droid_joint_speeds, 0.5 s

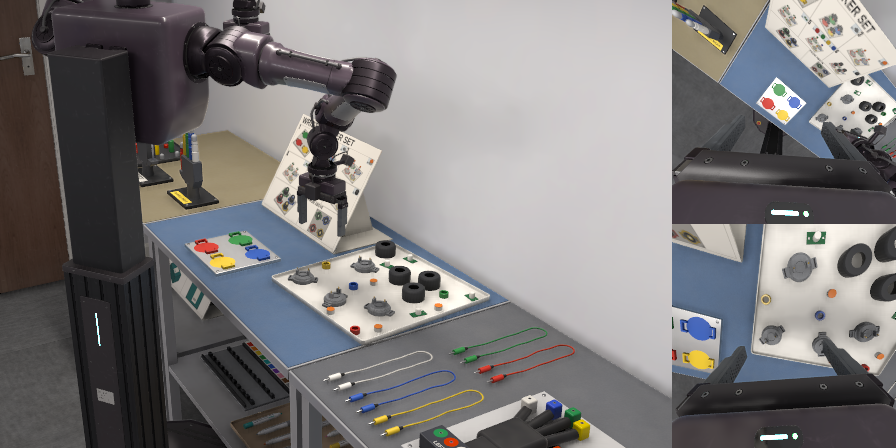R joints 18 85 -52 125 -63 -22 -43, 281 -332 155, 0 1 -100, -25 -97 -1, 110. L joints 150 -5 -131 96 -35 55 -164, 441 -50 475, 0 0 -100, 0 -100 0, 110. Torso joints 854. Base. Camera -1491 -1171 971, 84 38 -38, 41 -91 0

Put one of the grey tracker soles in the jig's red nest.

[0.12, -0.19, -0.31, -0.04, 0.07, -0.23, -0.69, 0.00, -0.01, 0.00, 0.00, 0.00, 0.00, -0.01, 0.00, 0.00, 0.005, 0.000, 0.000, 0.000]
